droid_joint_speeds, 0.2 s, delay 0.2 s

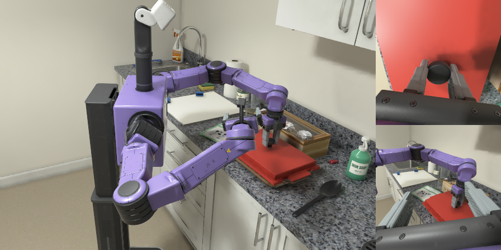R joints 145 97 51 129 150 57 -97, 398 -174 342, 18 98 -7, 95 -16 29, 94. L joints 102 17 79 73 70 105 130, 572 53 115, 0 0 -100, 94 33 0, 38. Torso joints 779. Base. Camera 189 -1221 823, 2 89 -45, 100 -1 3

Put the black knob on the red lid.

[0.00, 0.00, 0.00, 0.00, 0.00, 0.00, 0.00, 0.00, -0.03, -0.01, 0.00, -0.01, -0.01, -0.03, 0.01, 0.99, 0.000, 0.000, 0.000, 0.00]
